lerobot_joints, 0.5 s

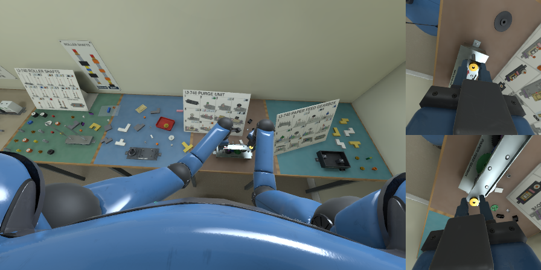R joints 8 9 90 0 -99 -137, 488 -272 919, 0 0 -100, 78 63 0, 28. L joints -36 26 66 0 -92 137, 490 -84 918, 0 0 -100, 98 19 0, 28. Torso joints 817. Base. Camera 97 3 1726, 50 2 -87, 5 -100 0
{"right_j1.pos": 7.9, "right_j2.pos": 8.8, "right_j3.pos": 90.4, "right_j4.pos": 0.0, "right_j5.pos": -99.1, "right_j6.pos": -137.1, "right_grip.pos": 30, "left_j1.pos": -36.2, "left_j2.pos": 25.5, "left_j3.pos": 66.1, "left_j4.pos": -0.1, "left_j5.pos": -91.7, "left_j6.pos": 137.0, "left_grip.pos": 30, "t1.pos": 817.2, "forward.pos": 0.0, "left.pos": 0.0, "turn_left.pos": 0.0}

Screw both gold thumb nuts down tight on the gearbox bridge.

{"right_j1.pos": 8.0, "right_j2.pos": 8.8, "right_j3.pos": 90.4, "right_j4.pos": 0.0, "right_j5.pos": -99.1, "right_j6.pos": -137.1, "right_grip.pos": 0, "left_j1.pos": -36.3, "left_j2.pos": 25.5, "left_j3.pos": 65.9, "left_j4.pos": -0.1, "left_j5.pos": -91.6, "left_j6.pos": 137.0, "left_grip.pos": 0, "t1.pos": 817.2, "forward.pos": 0.1, "left.pos": 0.2, "turn_left.pos": 0.0}
